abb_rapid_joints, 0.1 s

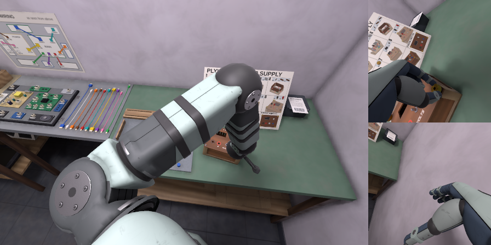R joints 166 -1 -85 100 -79 -37 -11, 332 -455 549, 0 0 -100, 100 0 0, 81, tips 13 -10 103, 18 89 104, 3 90 105, -11 90 102. L joints 112 -11 13 100 20 26 18, 531 114 96, 2 2 -100, -100 -7 -2, 4, tips 11 -27 104, 14 -52 106, 6 -37 61, -8 -35 55. Torso joints 838. Base. Head 43 52. Camera 109 50 764, 45 42 -79, 69 -73 0
T_ROB_R: MoveAbsJ [165.7,-1.3,-85.3,100.0,-78.7,-37.3,-10.8], vmax, fine, tool0;
T_ROB_R: g_MoveTo 80.6;
T_ROB_R: Set_thumb [12.5,-10.3,103.3];
T_ROB_R: Set_index [17.8,89.0,104.3];
T_ROB_R: Set_middle [3.3,89.6,105.3];
T_ROB_R: Set_ring [-10.5,89.9,102.2];
T_ROB_L: MoveAbsJ [111.6,-10.5,12.6,100.4,20.1,25.7,18.1], vmax, fine, tool0;
T_ROB_L: g_MoveTo 4.5;
T_ROB_L: Set_thumb [11.4,-27.4,104.2];
T_ROB_L: Set_index [13.9,-51.7,106.2];
T_ROB_L: Set_middle [5.9,-37.3,61.4];
T_ROB_L: Set_ring [-8.4,-34.5,54.7];
Set_torso [837.5];
Set_base [0.0,0.0,0.0];
Set_head [43.3,51.9];

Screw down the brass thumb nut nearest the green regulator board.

T_ROB_L: g_MoveTo 0.0;
T_ROB_L: Set_thumb [9.3,-39.9,101.2];
T_ROB_L: Set_index [17.0,-39.2,102.2];
T_ROB_L: Set_middle [5.9,-37.3,61.5];
T_ROB_L: Set_ring [-8.4,-34.5,54.0];
